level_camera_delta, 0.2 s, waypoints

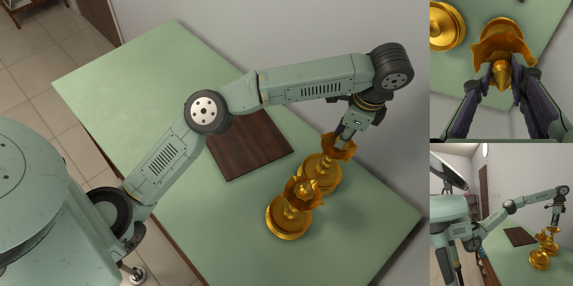R 325 656 418, 0 100 0, 47 0 88, 25. Base. Camera 901, -1 85 52, 100 1 0

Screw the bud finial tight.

R501500501500523500475 B500500500
